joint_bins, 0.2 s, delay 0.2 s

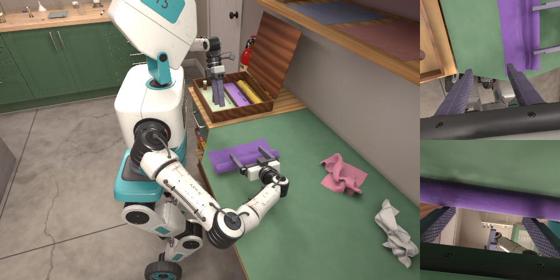R joints 62 44 -86 89 -28 57 -99, 395 -4 45, -29 92 -25, -96 -30 0, 126. L joints 82 83 -56 141 116 -83 78, 289 204 170, 12 -40 -91, 25 -87 42, 63. Torso joints 282. Base. Camera 215 -790 812, 2 75 -66, 100 -4 -1

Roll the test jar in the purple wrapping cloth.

128 130 129 126 129 132 127 251 128 128 128 128 128 128 128 126 128 128 128 128
